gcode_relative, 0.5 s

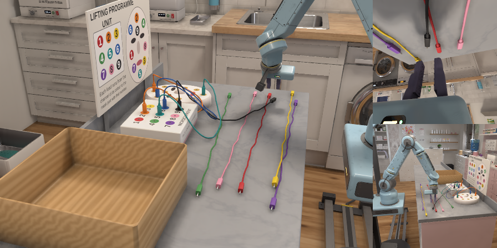R 438 -194 69, -2 -47 -88, 100 -4 0, 20. Base. Camera 342 1142 554, 26 -86 -44, -96 -29 0

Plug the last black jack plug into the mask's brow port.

G91 G1 X1.7 Y-1.8 Z-20.5 A-6.0 B0.1 C-16.8 S20.0
